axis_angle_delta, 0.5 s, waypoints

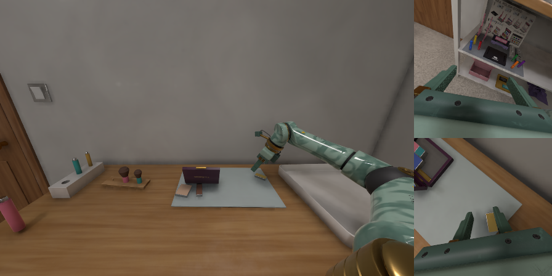R 465 -641 865, 45 5 -89, 11 -99 0, 44. L 393 357 683, 71 -52 -48, -56 -83 7, 110. Base. Head -46 19. Camera 234 -67 1203, 66 -68 -32, -72 -69 0

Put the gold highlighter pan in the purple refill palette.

right position: -1.7 -1.6 -2.1; rotation: -0.10 0.34 -0.93 3.2
left position: 0.0 -0.1 -0.1; rotation: 0.98 0.19 0.02 0.2
base: 0.0 0.0 0.1
